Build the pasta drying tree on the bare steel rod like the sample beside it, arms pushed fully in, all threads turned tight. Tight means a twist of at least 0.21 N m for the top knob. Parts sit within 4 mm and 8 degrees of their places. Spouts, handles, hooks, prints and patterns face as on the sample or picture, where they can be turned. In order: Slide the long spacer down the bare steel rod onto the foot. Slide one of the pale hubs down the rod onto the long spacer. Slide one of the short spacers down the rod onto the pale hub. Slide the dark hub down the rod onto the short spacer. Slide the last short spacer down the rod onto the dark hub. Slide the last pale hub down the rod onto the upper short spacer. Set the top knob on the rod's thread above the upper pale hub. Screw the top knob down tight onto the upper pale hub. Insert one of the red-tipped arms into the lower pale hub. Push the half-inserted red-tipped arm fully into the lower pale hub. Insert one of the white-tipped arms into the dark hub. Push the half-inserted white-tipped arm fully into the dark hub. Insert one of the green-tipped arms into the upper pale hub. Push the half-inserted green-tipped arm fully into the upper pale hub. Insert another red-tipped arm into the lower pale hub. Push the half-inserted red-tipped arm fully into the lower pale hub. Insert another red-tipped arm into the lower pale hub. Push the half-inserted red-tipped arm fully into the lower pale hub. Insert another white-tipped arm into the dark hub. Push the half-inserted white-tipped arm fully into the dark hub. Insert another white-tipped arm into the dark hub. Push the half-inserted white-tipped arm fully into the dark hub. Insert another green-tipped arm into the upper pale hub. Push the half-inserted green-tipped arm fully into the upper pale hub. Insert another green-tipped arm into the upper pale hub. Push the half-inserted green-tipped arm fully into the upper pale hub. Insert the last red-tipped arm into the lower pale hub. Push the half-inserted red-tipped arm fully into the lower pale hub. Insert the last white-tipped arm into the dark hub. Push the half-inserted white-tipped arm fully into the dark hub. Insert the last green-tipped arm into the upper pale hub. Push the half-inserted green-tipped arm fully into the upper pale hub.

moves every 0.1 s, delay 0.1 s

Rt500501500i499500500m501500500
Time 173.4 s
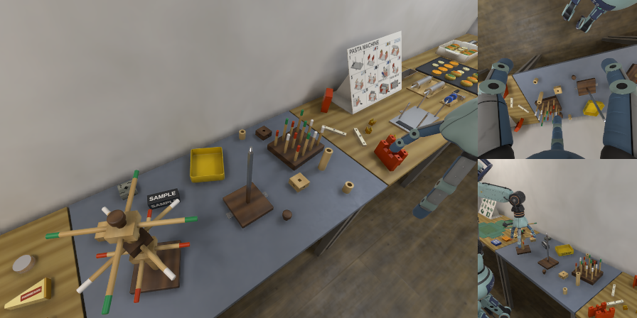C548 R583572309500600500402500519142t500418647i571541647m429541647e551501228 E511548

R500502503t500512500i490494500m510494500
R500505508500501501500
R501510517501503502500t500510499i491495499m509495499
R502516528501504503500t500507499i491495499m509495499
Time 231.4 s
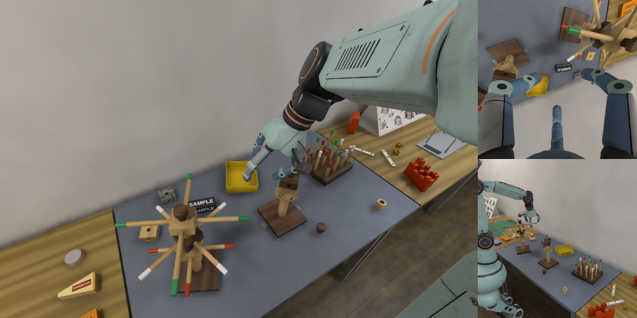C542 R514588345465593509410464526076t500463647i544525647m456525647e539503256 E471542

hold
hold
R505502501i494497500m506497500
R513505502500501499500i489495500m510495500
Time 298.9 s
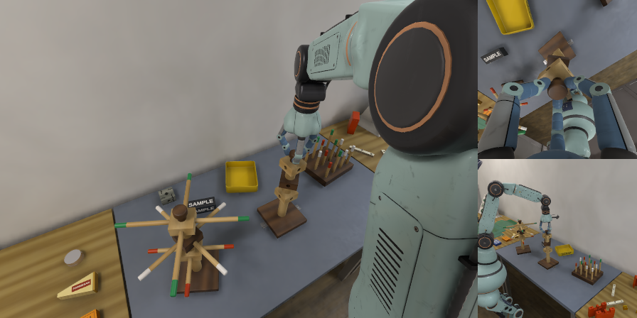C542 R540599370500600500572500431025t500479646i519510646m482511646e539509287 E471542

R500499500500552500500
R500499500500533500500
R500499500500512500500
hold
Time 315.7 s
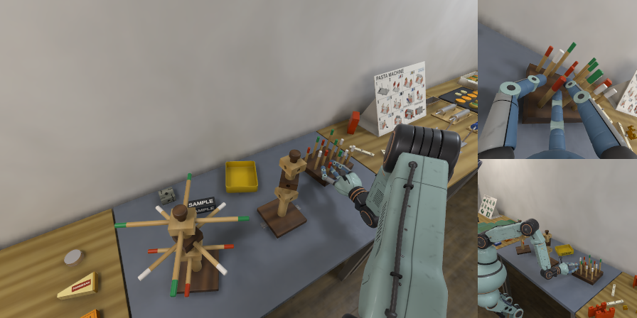C542 R593655413474511596596492527026t500472649i512512655m485508655e586566333 E471542

Rt500511498
Rt500512497
Rt500511497
Rt500510497
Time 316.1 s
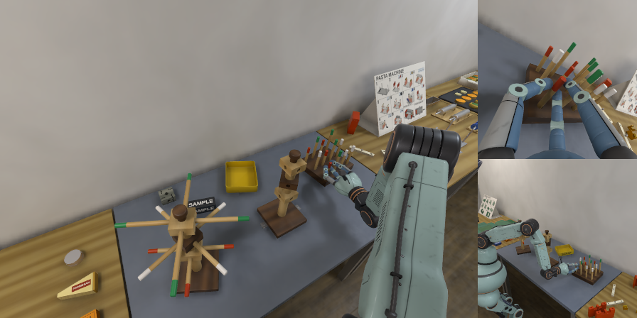C542 R593655413474511596596492527017t500485647i512512655m484508655e586566333 E471542

Rt500508498
Rt500507499
Rt500506500
Rt500506500
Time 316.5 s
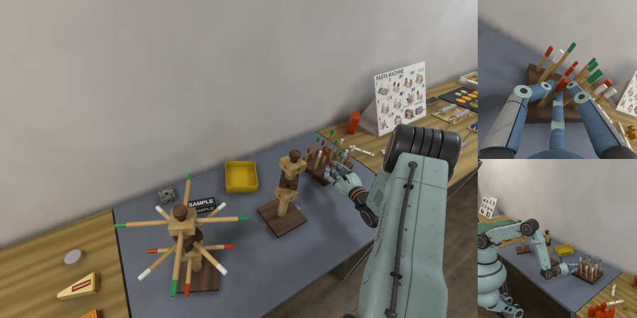C542 R593655413474511596596492527016t500490647i512515655m484511656e586566333 E471542

hold
R500497500t500505497
R500491500
R500481500
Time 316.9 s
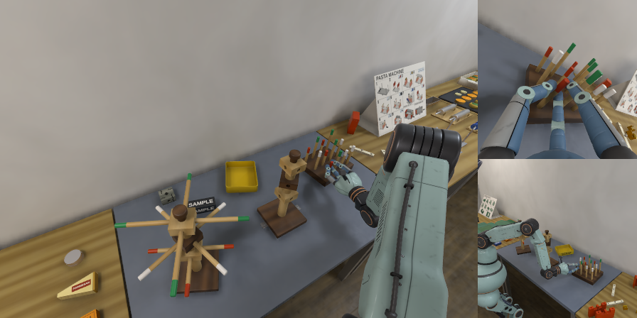C542 R593654413474511596596492527016t500491648i512515655m484511656e586565333 E471542

R500471501500500499500
R494466502498499496500
R484466504496498491500
R476467506495498487500
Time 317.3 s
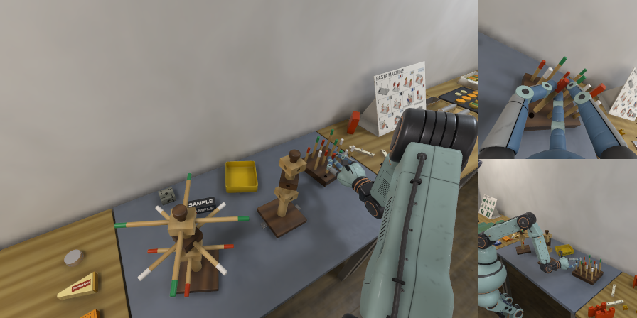C542 R592641414474515595595489528016t500491647i512515655m484511656e583555329 E471542

R472469507494498484500
R469472507493497484500
R468475507493497483500
R468478506493497483500
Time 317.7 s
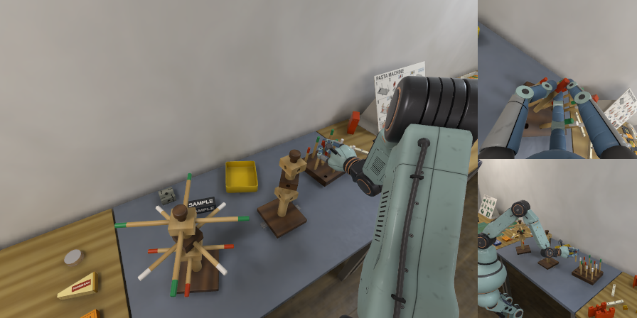C542 R579629417475529592589470533016t500491647i512515655m484511656e570538323 E471542

R468479505493497483500
R468481504493497483500
R467482504493497483500
R466483503493497484500
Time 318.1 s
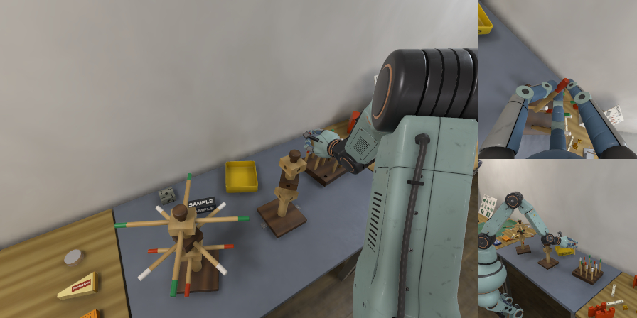C542 R566621419481544588577452541016t500491647i512515655m484511656e557526315 E471542

R465485501493497484500
R465486499493496483500
R465488498493495483500
R465491495493495484500
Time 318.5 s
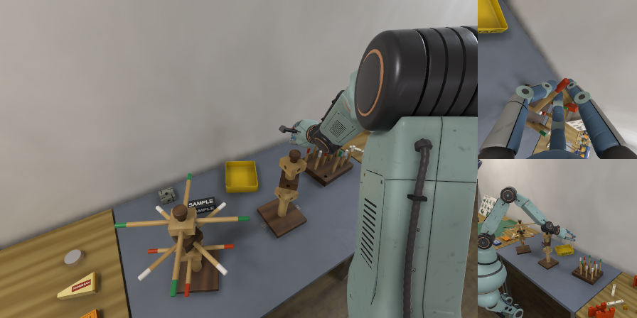C542 R551615419489557582561439550016t500491647i512515655m484511656e546519307 E471542

R466494492492494485500
R466497489492493485500
R467500486492492486500
R467503481491491486500
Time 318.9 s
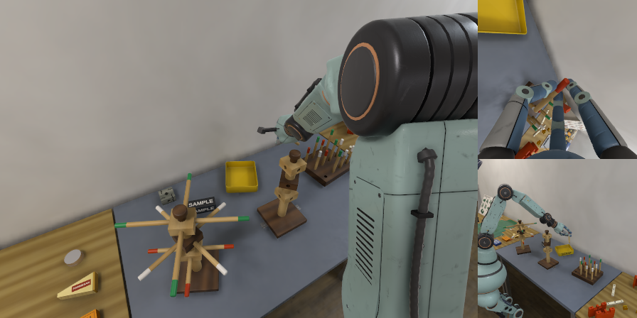C542 R536613415496567574541433563016t500491647i512515655m484511656e539516301 E471542

R468505478491491487500
R470509475490490489500
R472511473490489490500
R475512471489488490500
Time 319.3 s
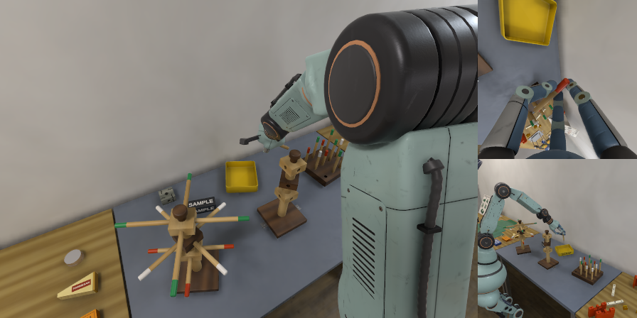C542 R523615405500577564518437576016t500491647i512515655m484511656e534514297 E471542

R477513470489488490500
R478514468489488491500
R480514468489487492500
R483514468489487493500
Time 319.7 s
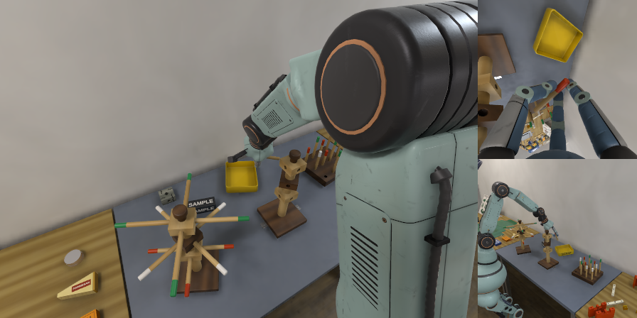C542 R513621391501586551495449586016t500491647i512515655m484511656e531513293 E471542

R484515468488487493500
R487516467488488493500
R488516467488487493500
R491516468488487494500
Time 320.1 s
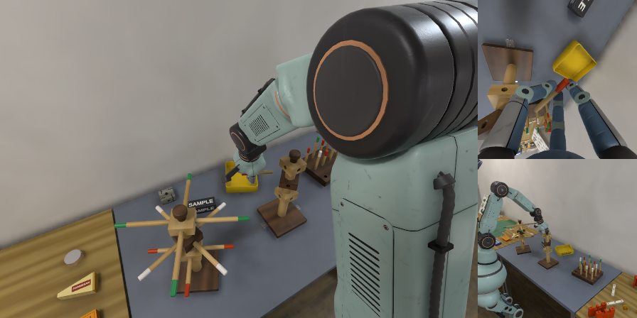C542 R507628376503593536473466590016t500491647i512515655m484511656e529512292 E471542

R494517468488487494500
R497518469488487494500
R501518470487488494500
R506517474488489495500
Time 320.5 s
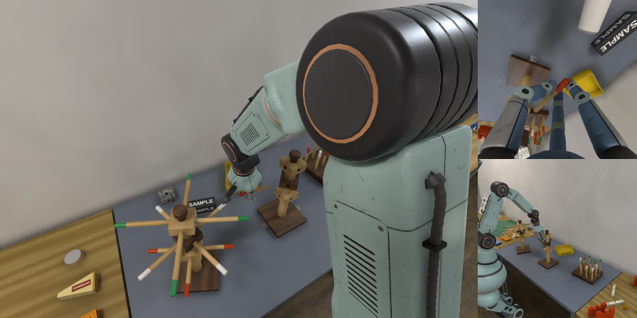C542 R505635362506598520453485587016t500491647i512515655m484511656e527513292 E471542

R510515479490490496500
R514512486492492496500
R517507495495495497500
R515503502
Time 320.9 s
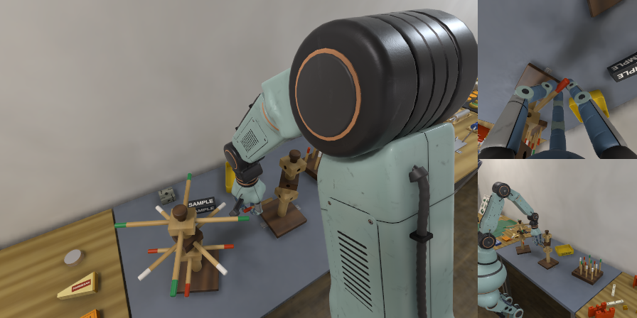C542 R510641354511599508441500581016t500491647i512515655m484511656e526514295 E471542

R511501504
R506500503
hold
hold
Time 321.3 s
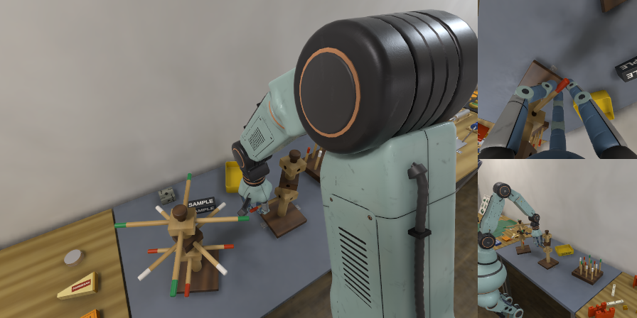C542 R514642355511599507441501580016t500491647i512515655m484511656e527515296 E471542

hold
R500499501
R501498501500499500500
R502498501
R503498501500499499500
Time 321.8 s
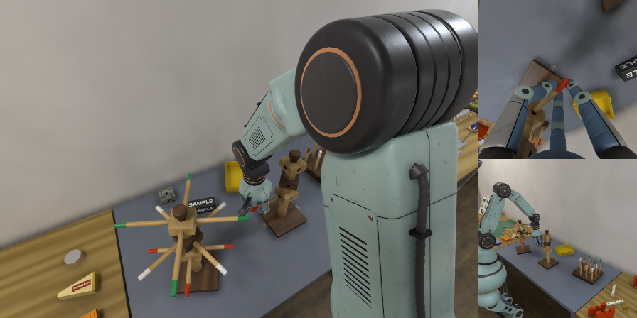C542 R514641355511599507440501580016t500491647i512515655m484511656e527515296 E471542

R503499503
R503501504
R504501503
R505500503
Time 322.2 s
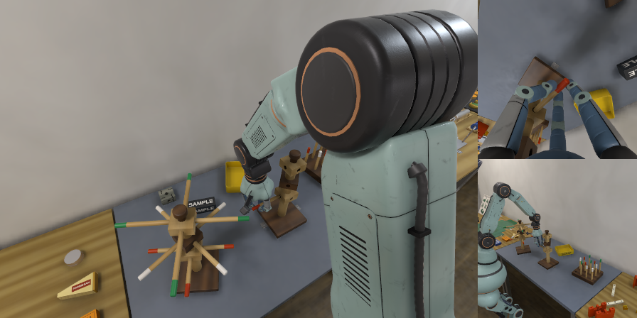C542 R516641356512599507440501580016t500491647i512515655m484511656e528515296 E471542

R503499504
R502500505
R502500505
hold
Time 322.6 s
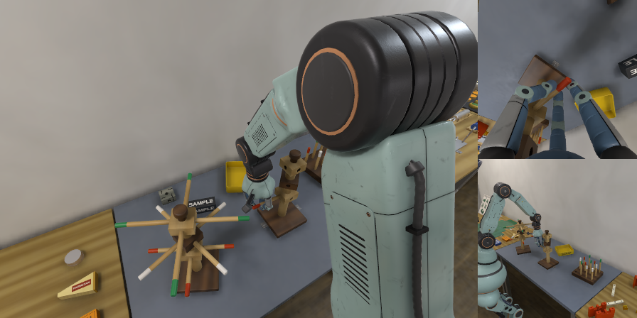C542 R517641358512599507440502580017t500490647i513516656m485511656e528515297 E471542

Rt500500498
hold
Rt500495499
Rt500495499i498496499
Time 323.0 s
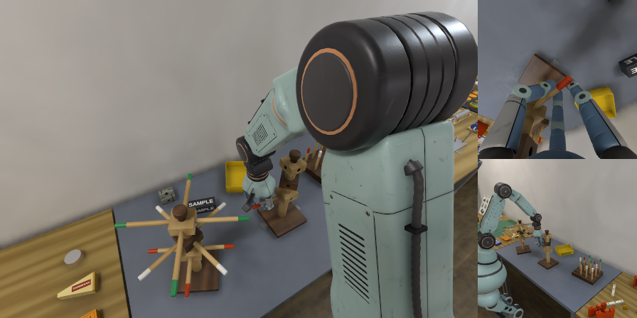C542 R517641358512599507440501580018t500488647i514515656m485510656e528515297 E471542

Rt500495499i499497500
Rt500495499
Rt500493500
Rt500491501
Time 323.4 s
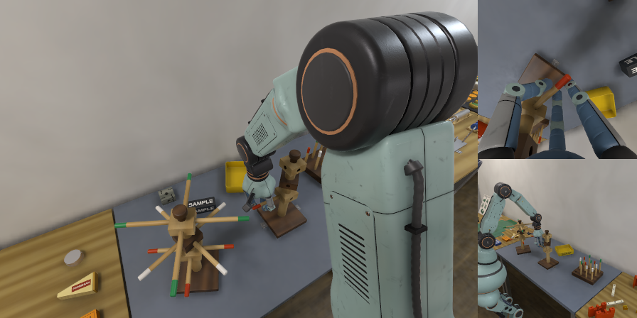C542 R517641358512599507440501580021t500481645i513513656m484509655e528515297 E471542

Rt500490501
Rt500490501
Rt500492501
hold
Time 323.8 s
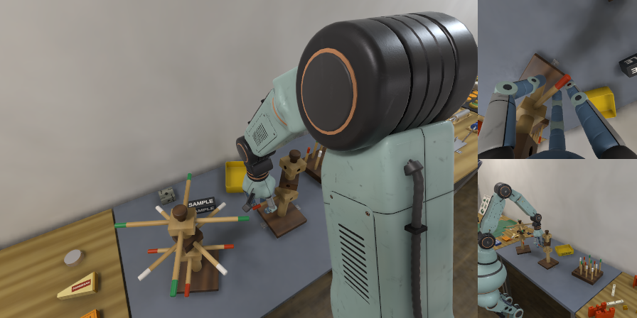C542 R517641358512599507440501580028t500469647i513513656m484508655e528515297 E471542

Rt500498500
Rt500502499
Rt500503498
Rt500499500
R498500501t500499500
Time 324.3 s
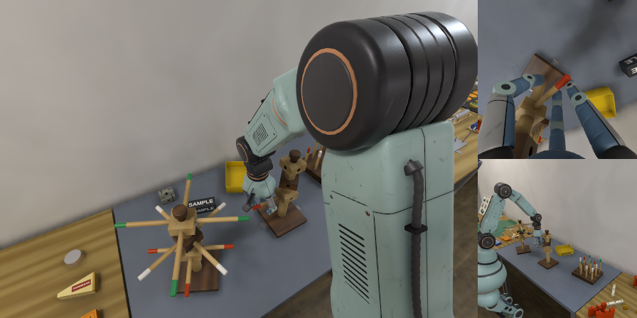C542 R517641358512599507440501580029t500468646i513513656m484508655e528515297 E471542

R496500501
R489500497
R482500493t500501500
R479500490t500502500
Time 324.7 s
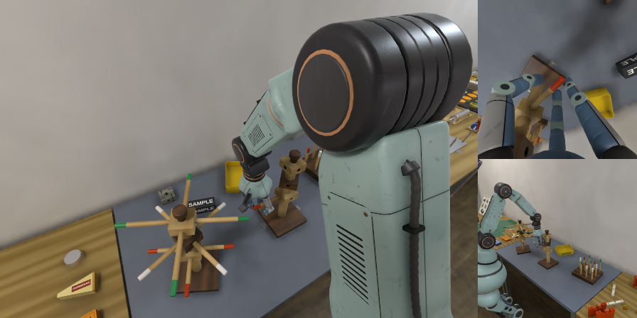C542 R513641358512599507440502580029t500467646i513512656m484508655e527515297 E471542

R480501490
R488501493
R495500498
hold
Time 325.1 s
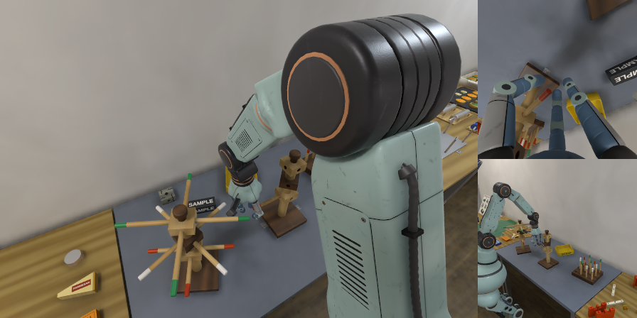C542 R507641354512599507439502580028t500469646i513512656m484508655e525515296 E471542

R500500500
hold
R500500502500502500500
R499500505501504501500
R497500507501506501500
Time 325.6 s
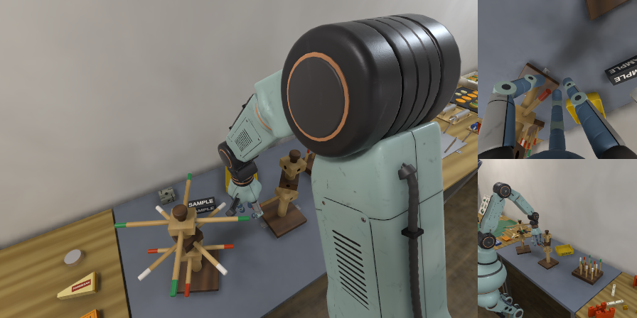C542 R506641355512599507440501580028t500469646i513512656m484508655e524515296 E471542

R496500509501508501500
R496500510501508500500
R497500510501508500500
R500500508
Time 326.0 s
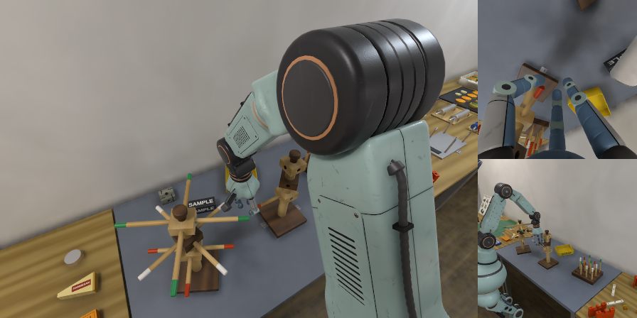C542 R505641358512599507449500586028t500469646i513512656m484508655e523517298 E471542

R505500506500502501500
R508501505
R509501504
R510500505t500499500
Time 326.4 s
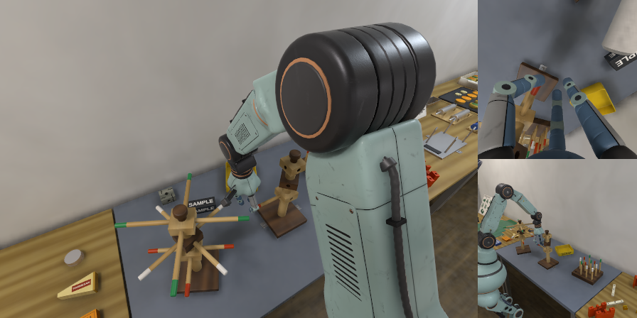C542 R506641361511599507454499589028t500469646i513512656m484508655e524518300 E471542

R511500506
hold
hold
hold
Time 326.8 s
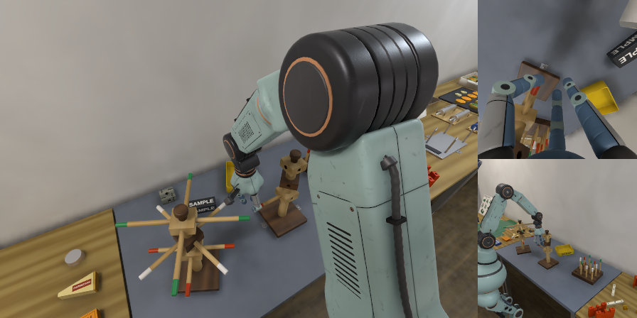C542 R508641362511599507455499589029t500468646i513512656m484508655e525518300 E471542

R508500505
R510500507
R511500508
R511500507
